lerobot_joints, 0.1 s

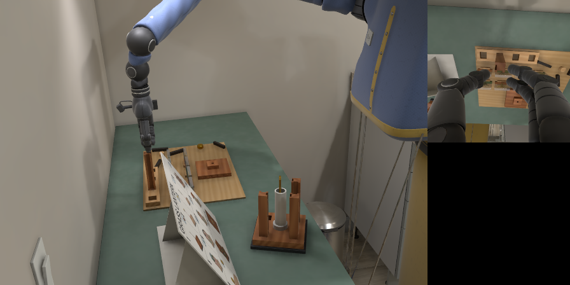R joints 106 23 -125 85 -62 17 -123, 874 -160 207, -1 0 -100, 7 -100 0, 35, tips 0 -29 176, 15 28 178, -15 28 178. Torso joints 877. Base. Camera 707 1293 850, -4 -91 -41, -100 7 -6
{"j1.pos": 105.8, "j2.pos": 23.5, "j3.pos": -125.3, "j4.pos": 85.2, "j5.pos": -62.3, "j6.pos": 16.8, "j7.pos": -122.6, "grip.pos": 23, "thumb_x.pos": 0.0, "thumb_y.pos": -29.5, "thumb_z.pos": 176.2, "index_x.pos": 15.2, "index_y.pos": 27.6, "index_z.pos": 177.7, "middle_x.pos": -15.2, "middle_y.pos": 27.9, "middle_z.pos": 178.3, "t1.pos": 877.2, "forward.pos": 0.0, "left.pos": 0.0, "turn_left.pos": 0.0}

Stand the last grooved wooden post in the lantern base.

{"j1.pos": 105.3, "j2.pos": 23.4, "j3.pos": -125.4, "j4.pos": 84.9, "j5.pos": -62.0, "j6.pos": 15.9, "j7.pos": -122.6, "grip.pos": 23, "thumb_x.pos": 0.0, "thumb_y.pos": -29.6, "thumb_z.pos": 176.2, "index_x.pos": 15.2, "index_y.pos": 27.7, "index_z.pos": 177.7, "middle_x.pos": -15.2, "middle_y.pos": 27.8, "middle_z.pos": 178.4, "t1.pos": 877.5, "forward.pos": 0.3, "left.pos": -0.1, "turn_left.pos": 0.0}
